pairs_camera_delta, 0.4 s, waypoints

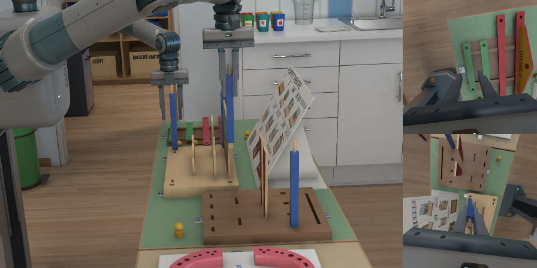R 74 -111 1600, 4 95 31, -100 4 0, 17. L -103 -63 2155, 4 95 31, 100 -4 0, 46. Base. Camera 660, -4 -95 -31

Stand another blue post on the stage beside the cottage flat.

R: position x=+0 y=+79 z=+31 rotation rx=+0.0 ry=-0.3 rz=-0.1 grip=-17 | L: position x=+0 y=+0 z=+0 | base forward=+0 left=+0 turn_left=+0.0
